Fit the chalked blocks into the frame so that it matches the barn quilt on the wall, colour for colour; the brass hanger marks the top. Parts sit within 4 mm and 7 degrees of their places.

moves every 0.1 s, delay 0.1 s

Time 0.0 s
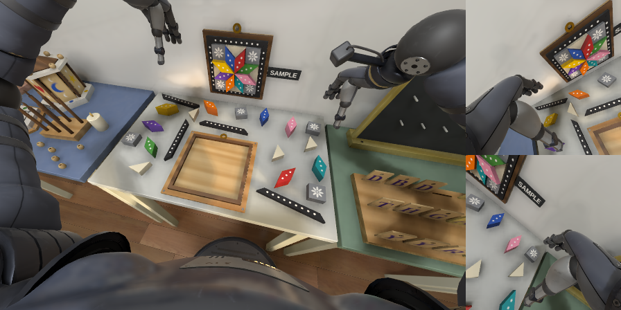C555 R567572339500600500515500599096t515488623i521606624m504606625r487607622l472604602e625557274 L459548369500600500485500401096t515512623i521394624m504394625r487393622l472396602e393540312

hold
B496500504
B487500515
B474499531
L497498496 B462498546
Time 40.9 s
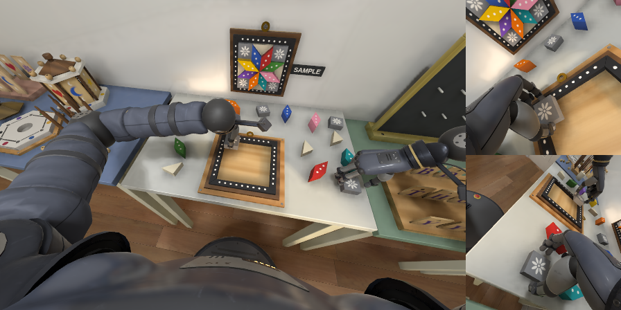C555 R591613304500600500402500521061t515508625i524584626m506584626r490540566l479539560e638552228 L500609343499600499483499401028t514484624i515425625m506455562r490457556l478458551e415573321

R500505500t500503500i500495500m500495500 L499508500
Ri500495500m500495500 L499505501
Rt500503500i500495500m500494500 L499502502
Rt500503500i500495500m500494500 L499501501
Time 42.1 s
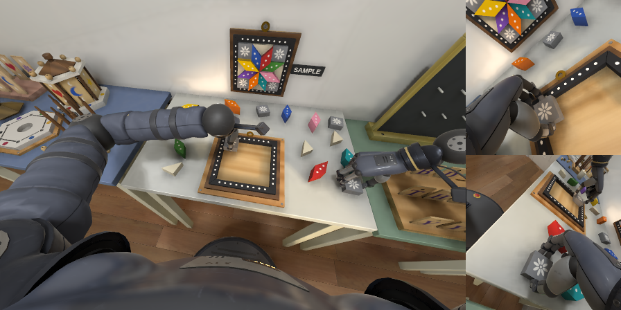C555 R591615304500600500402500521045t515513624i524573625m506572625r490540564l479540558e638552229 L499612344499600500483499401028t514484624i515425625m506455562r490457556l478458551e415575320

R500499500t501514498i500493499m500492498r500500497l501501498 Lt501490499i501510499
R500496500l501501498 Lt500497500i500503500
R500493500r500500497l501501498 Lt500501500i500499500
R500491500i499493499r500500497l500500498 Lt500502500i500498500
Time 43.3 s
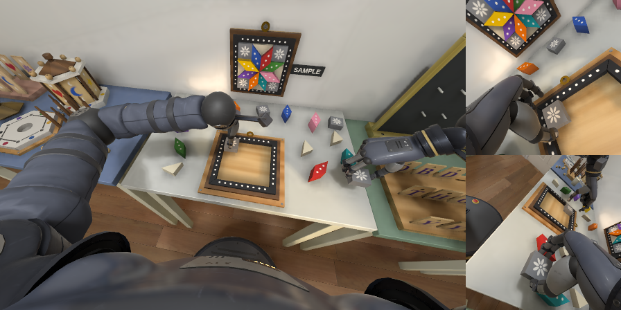C555 R586600305500600500402500521044t515513624i524572625m507572625r490541556l478541551e638551229 L500604345497600500481499402045t515494624i515413626m506456571r490459562l478460555e416571321

R461492503e499501522 L515486519502515506500r500500502l501501503e512482508
R459495503500499501500e498500525 L516493522502517506500r500500502
R457496503500499501500 L516495522503517506500m500500501r500500502l500500502
R456498503500499500500 L516497522503517505500
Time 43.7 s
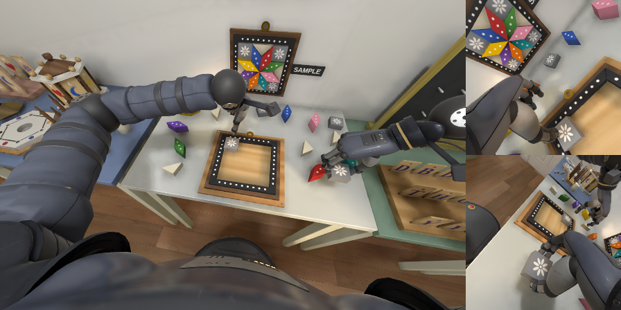C555 R567596306500600500402500519044t515513624i524572625m507572625r490543556l478542551e637552241 L506598354487599506458499409045t515494624i515413625m506456574r490459565l479461559e422563325

R456498504500499500500 L517498522503518505500
R454499504 L516499522504517505500r500501501
R453501503500498500500 L516499521504517505500
R453503503 L516499521504517504500
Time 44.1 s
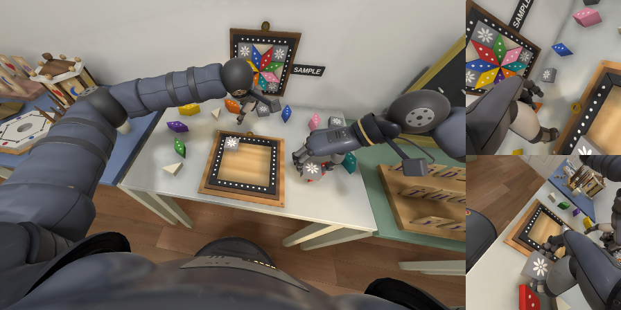C555 R547596308501600499402501518044t515513624i524572625m507572625r490543556l478542551e633555258 L513597364481597514436499423045t515494624i515413625m506456574r490460566l478461560e427561327

R453504503e480502543 L516500521505517504500
R453506503500499501500e479502541 L516501521506518504500
R455509503 L516501521506518503500
R464515502500499500500 L515502521505517503500
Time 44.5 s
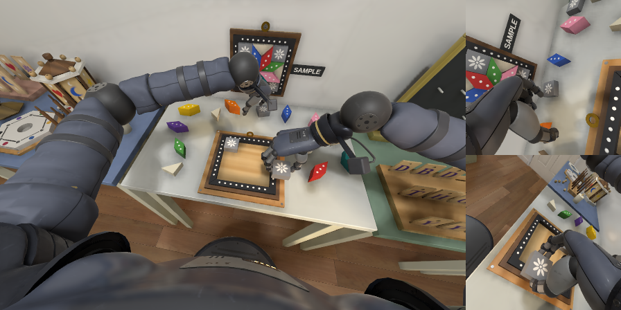C555 R530598309501600499401501516044t515513624i524572625m507572625r490543556l478542551e627555272 L520597372481595525421500439045t515494624i515413625m506456574r490460566l478461560e431560328

R476520502 L515502521505517503500
R489521501 L516503520506517502500
R497518500501500501500 L516503520507517502500
R500510499 L515505520507517502500
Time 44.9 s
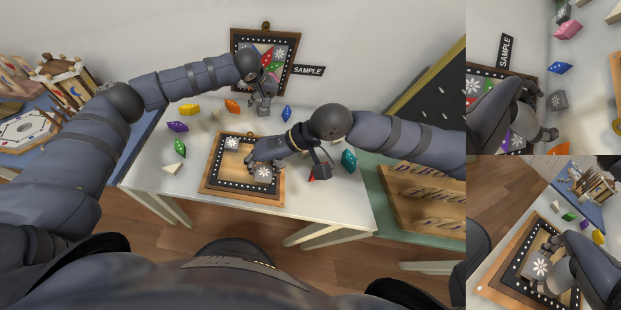C556 R521606310501600499401501515044t515513624i524572625m507572625r490543556l478542551e619560281 L526598381485592536408500461045t515494624i515413625m506456574r490460566l478461560e436559328

L513508519506517502500e510501500
R500500500 L511517515506514501500e509504500
L507523511506509501500e507510499
L504525506504505501500
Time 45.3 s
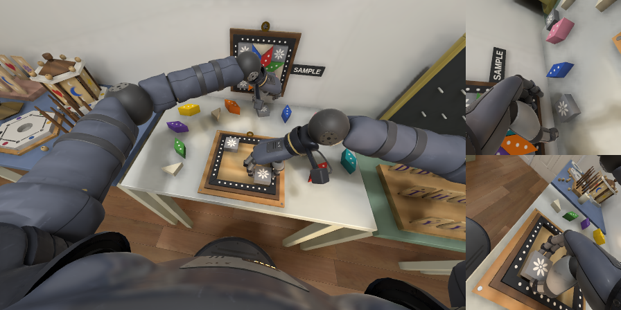C555 R521608310500600500401500515044t515513624i524572625m507572625r490543556l478542551e620561281 L532603389491588547402500482045t515494624i515413625m506456574r490460566l478461560e441560329

R500500500 L501519503
L500511501
L500503500
L500500500
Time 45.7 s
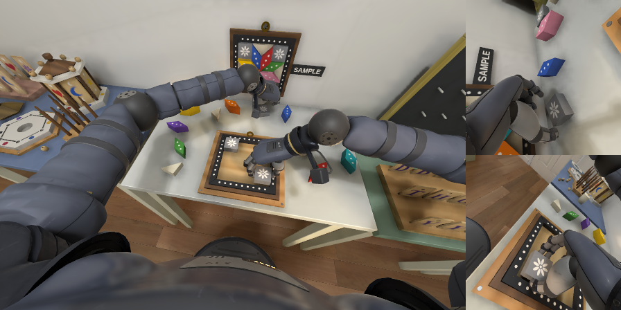C555 R521608310500600500401500515044t515513624i524572625m507572625r490543556l478542551e619561281 L533610391492587550401500485045t515494624i515413625m506456574r490460566l478461560e442565328

hold
L500501500t500496500i500504500
R500502500 L500507500
R500505500 L499513500t500496500i500504500
R500508500 L499514499t500496500i500505500
R500509500 L500510499t500496500i500505500
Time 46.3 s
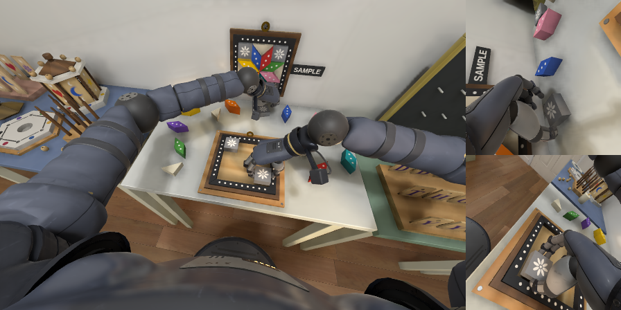C555 R521609310500600500401500515044t515513624i524572625m507572625r490543556l478542551e619562281 L533613391492587549401500484039t515491624i515416625m506456574r490460566l478461560e442566328

R501506498500500501500 Lt500496500i500505500
R501503497 L500501500t500497500i500505500
R501502498 Lt500496500i500505500
R501502498 Lt500496500i500505500
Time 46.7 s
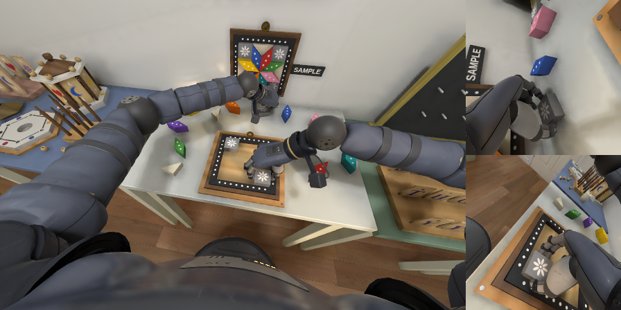C555 R521612309499600500401499515044t515513624i524572625m507572625r490543556l478542551e620564280 L533616391492587549401500484031t515486624i515423626m506456574r490460566l478461560e442568327

Lt500501500i500502500
Lt501496499i501505499m500500499r500500499l501500499
Lt501491499i501510498m500500497r500500497l501499498
Lt501486498i502513497l501499497
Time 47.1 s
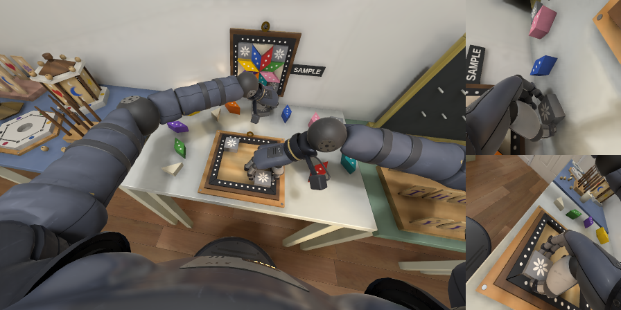C555 R522613309499600500401499515044t515513624i524572625m507572625r490543556l478542551e620564279 L533616390492587549401500484030t515486624i515425625m506456574r490460566l479461559e443568327

Li501512498m500500497r500500497
Lt500486498i501513498m500500497r500500497l501500497
Lm500500497r500500497
Lm500500497r500500497l500500498
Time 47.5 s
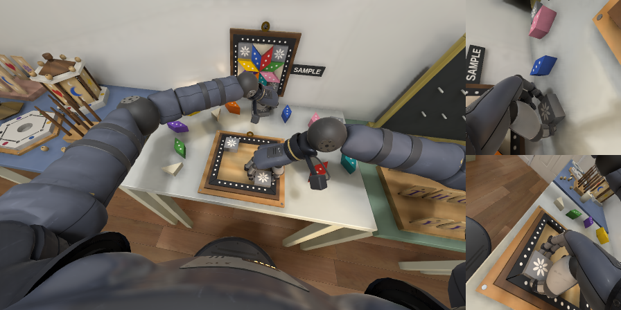C555 R522613309499600500401500515044t515513624i524572625m507572625r490543556l478542551e620564279 L533616390492587549401500484028t515485624i515426625m506456569r490460562l479460555e443568327

Rt501511499i500495499m499495499 L500498500m500500497r500499497l500500498
Rt500504500i500498500m500498500 L500491500
Rt500499500i500501500m500501500 L500481499m500500497r500499497l500499498
Rt500498500i500502500m500502500 L499469495
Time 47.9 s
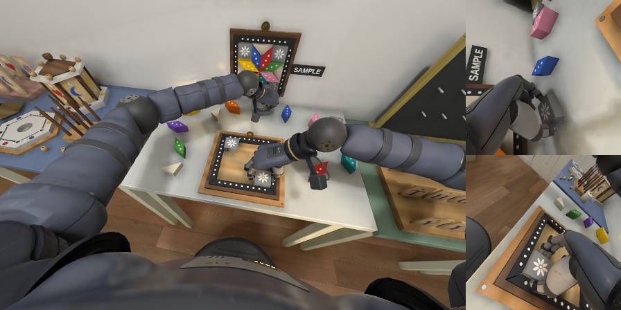C556 R522613309499600500401500515045t515513624i524573626m506572626r490543556l478542551e620564279 L533613390492587549401500485028t515485624i515426625m506456567r490459559l479460554e442567327

Rt500497500i500503500m500503500 L497463491500501500500m500500497r500499498l500499498
Rt500496500i500504500m500504500 L493468485500508500500
R500498500t500491500i500513500m500513500r500498504l500499504 L488479480500515500500
R500490500t500495500r500499504l500499503 L485489478499519500500m500499499r500499499l500499499
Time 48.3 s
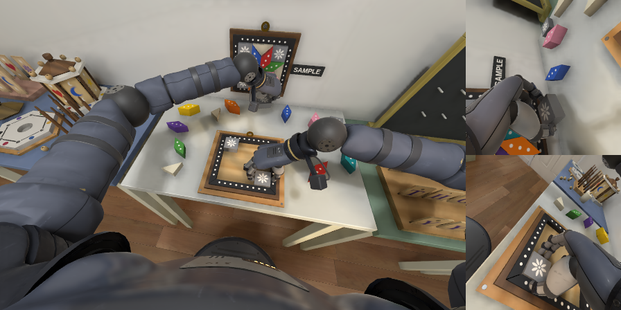C555 R522612309499600500401499515056t515507624i524579626m507578626r490543556l478541551e620564279 L530599384498586550400500495028t515485624i515426625m507456563r490459557l478459551e435561328

R500480501t500498500r500498507l501498506 L485493478499519500500e474498496
R505472504500503500500r500500504l500499503 L485495476500519500500e474499495
R511469508500507499500r500500504 L485496475500519500500
R520475515499513500500t500501500r500500502l500500502 L485497474499519500500
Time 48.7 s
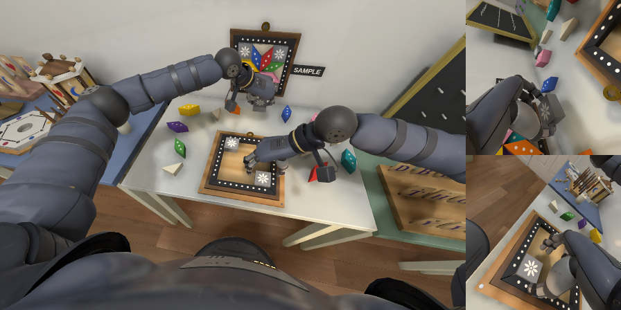C555 R523604310499600500402499518067t515505624i524587626m506587626r490541562l478540556e621560279 L525597376510586549402500520029t515485624i515426625m506455563r490458556l478458551e427561327

R528485521499517500500r500500502 L486498474499520500500
R533492525500519500500r500500502 L486499474500520500500
R534494526500520500500l501500502 L486499474500519500500
R533496526500520500500r500499501e511492482 L485499474499519500500
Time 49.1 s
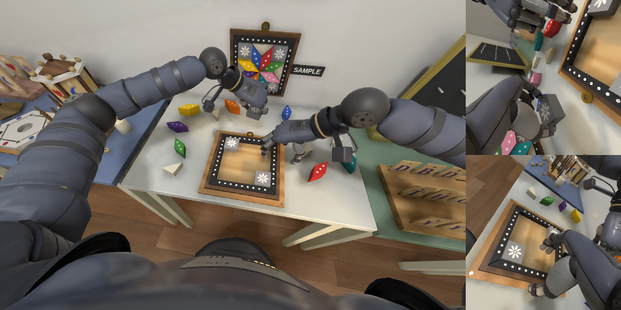C555 R537597320499600499411500545067t515506624i524587626m506587626r490541565l478539558e627556270 L519596363525586544413500550029t515485624i515426625m506455563r490458556l478458551e416564323

R533497525500520499500r500499501 L485500474499519500500
R533497525500520499500 L485500475499519500500
R533498525500520500500 L485501475500519501500
R533499525501520500500 L486500475500519501500e491500496
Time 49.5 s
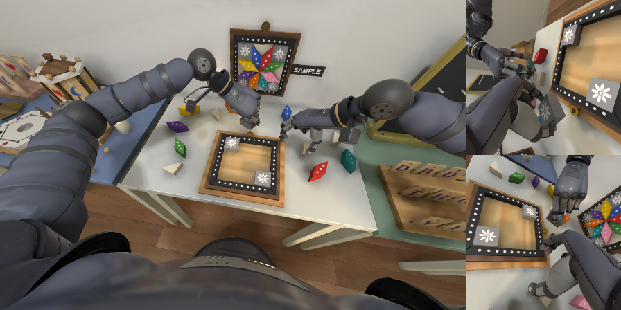C555 R549596330499600499425500567067t515506624i524587626m506587626r490540566l479539559e630553266 L513596353535586536428500569029t515485624i515426625m506455563r490458556l478458551e412566321

R533499525501520499500 L486501474499519500500
R532499525500520499500 L486501475499519500500
R532500526500520500500 L486501475500519501500
R533500526500520500500 L486501476500519501500
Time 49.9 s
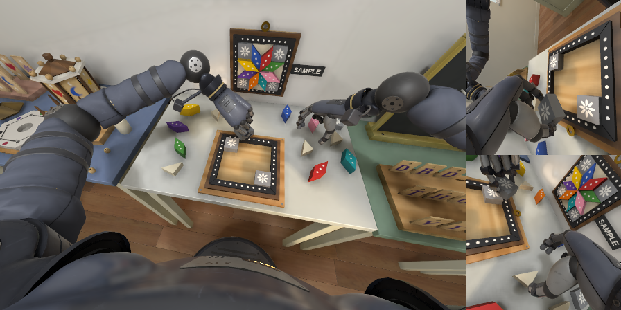C555 R565596342499600499451500587067t515506624i524587626m506587626r490540566l479539559e632553262 L507596341544586524453500588029t515485624i515426625m506455563r490458556l478458551e408567319

R533501525500520499500 L486502475499519500500
R532501525501520499500 L486503474499519500500
R532501525501520500500 L486503475500519500500e496500498
R532502525500520500500e497497507 L487503475500519500500
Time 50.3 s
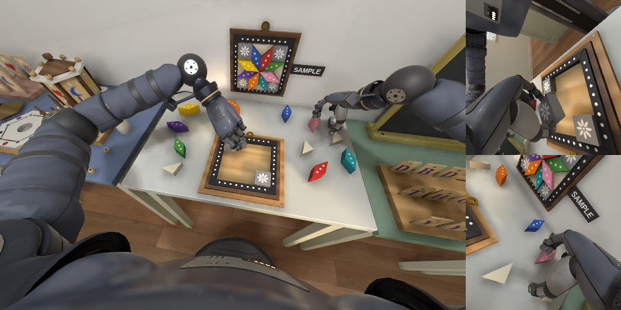C555 R577596351499600500476500597067t515506624i524587626m506587626r490540566l479539559e631553263 L502597331549586512476500597029t515485624i515426625m506455563r490458556l478458551e407569318

R532503525500520499500 L487504475500519501500
R532503525500520499500 L487506475500519501500
R533504525500520500500 L487508476500518501500
R533506525500520500500 L489514480499515500500
